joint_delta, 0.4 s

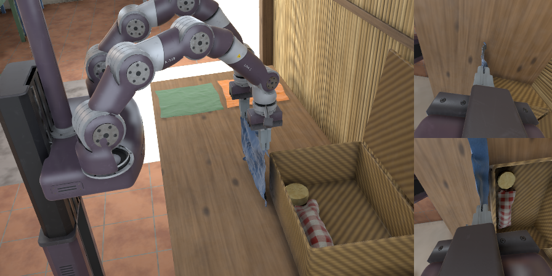R joints -19 40 28 68 1 44 -72, 511 -31 262, 0 1 -100, 100 1 0, 2. L joints 3 46 13 87 0 34 87, 508 213 238, -1 0 -100, 100 0 -1, 2. Torso joints 882. Base. Camera 204 -1091 1011, 10 83 -54, 98 -17 -8

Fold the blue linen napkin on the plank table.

R485489534539498460517499 L503497531537498458499499 B500500500
